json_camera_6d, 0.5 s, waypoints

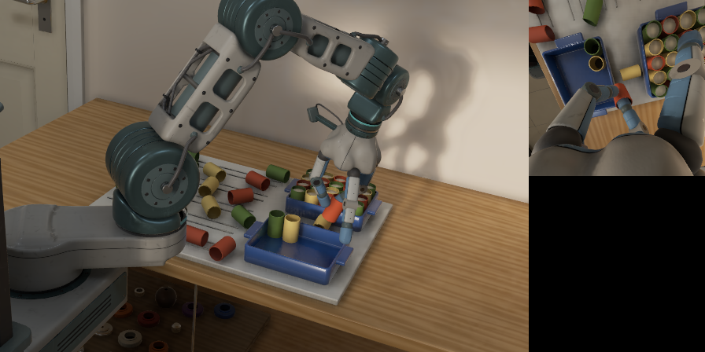R 124 44 1417, -27 79 55, 96 15 25, 0, tips 0 -9 158, 116 0 144, 0 9 158, -116 0 145. Base. Camera 764, 9 -89 -44
{"arm": {"position": [0.124, 0.044, 1.417], "rotation": [-0.116, -0.596, 0.794, 0.956, 0.150, 0.252], "gripper": 0.000, "thumb": [0.000, -0.009, 0.158], "index": [0.116, 0.000, 0.144], "middle": [0.000, 0.009, 0.158], "ring": [-0.116, 0.000, 0.145]}, "base": [0.000, 0.000, 0.000]}

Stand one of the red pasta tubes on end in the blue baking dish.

{"arm": {"position": [0.094, 0.041, 1.395], "rotation": [-0.613, -0.511, 0.602, 0.781, -0.275, 0.561], "gripper": 0.000, "thumb": [0.000, -0.006, 0.156], "index": [0.116, 0.000, 0.145], "middle": [0.000, 0.005, 0.156], "ring": [-0.116, 0.000, 0.145]}, "base": [0.000, 0.000, 0.000]}
